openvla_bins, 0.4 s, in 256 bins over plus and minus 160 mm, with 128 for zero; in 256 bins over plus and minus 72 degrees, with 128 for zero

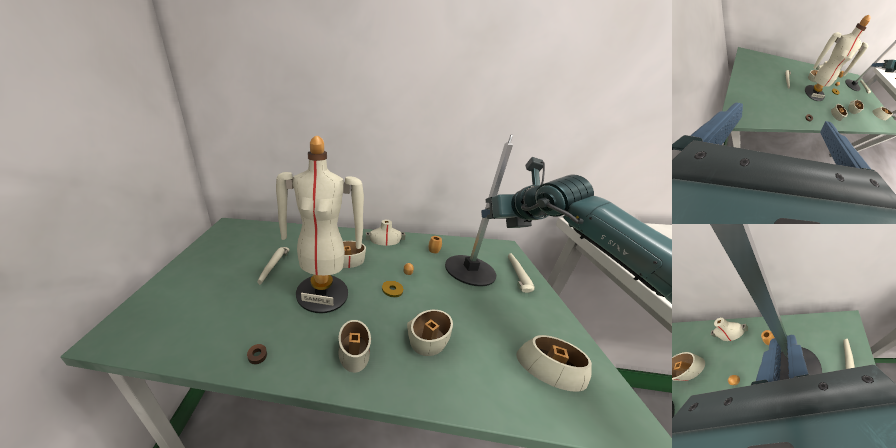R 391 -27 669, -3 11 99, 100 -2 3, 11. L -439 87 240, 37 -1 93, 92 11 -37, 110. Base. Head -6 29. Camera 1215, 0 -87 -48

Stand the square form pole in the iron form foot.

128 130 129 128 129 128 84 128 128 128 128 128 128 255 128 128 128 128 128
